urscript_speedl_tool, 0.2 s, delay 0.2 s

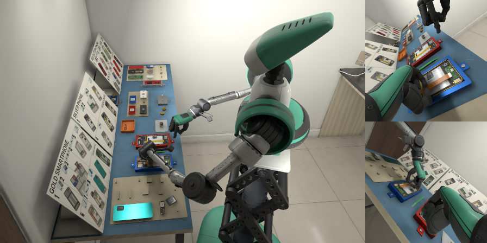R -21 1017 1181, -38 90 -22, -79 -43 -44, 0, tips 21 44 80, 17 47 124, 6 44 74, -10 40 66, -22 39 59. L -135 1070 1035, -1 100 0, 16 1 -99, 0, tips 18 -35 106, 19 -56 108, 6 -43 69, -10 -41 62, -21 -40 56. Base. Camera 1941, 1 62 79, 100 -2 0

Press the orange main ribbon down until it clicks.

speedl(in_tool([0.000, 0.000, 0.000, 0.00, 0.00, 0.00]), a=5) # right
rq_move(255) # right
set_thumb([0.000, 0.000, 0.000]) # right
set_index([0.000, 0.000, 0.000]) # right
set_middle([0.000, 0.000, 0.000]) # right
set_ring([0.000, 0.000, 0.000]) # right
set_little([0.000, 0.000, 0.000]) # right
speedl(in_tool([-0.004, -0.002, -0.001, 0.00, 0.00, 0.00]), a=5) # left
rq_move(254) # left
set_thumb([0.000, 0.000, 0.000]) # left
set_index([0.000, 0.000, 0.000]) # left
set_middle([0.000, 0.000, 0.000]) # left
set_ring([0.000, 0.000, 0.000]) # left
set_little([0.000, 0.000, 0.000]) # left
set_base([0.000, 0.000, 0.00])
